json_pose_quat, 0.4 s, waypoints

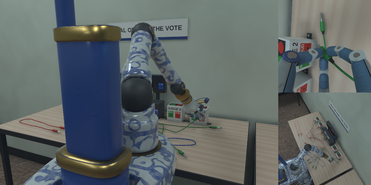R 647 -87 81, 58 -34 -74, -65 35 -67, 9, tips 0 -11 144, 13 5 144, -12 5 144. Base. Camera -570 -325 489, 87 44 -21, 44 -90 -2
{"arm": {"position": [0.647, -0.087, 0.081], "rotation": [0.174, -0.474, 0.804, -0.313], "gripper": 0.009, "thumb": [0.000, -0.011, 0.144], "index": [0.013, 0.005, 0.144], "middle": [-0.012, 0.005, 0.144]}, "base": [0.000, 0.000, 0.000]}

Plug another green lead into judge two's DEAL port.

{"arm": {"position": [0.661, -0.044, 0.062], "rotation": [0.257, -0.652, 0.662, -0.266], "gripper": 0.000, "thumb": [0.000, -0.010, 0.143], "index": [0.001, 0.003, 0.139], "middle": [0.000, 0.003, 0.138]}, "base": [0.000, 0.000, 0.001]}
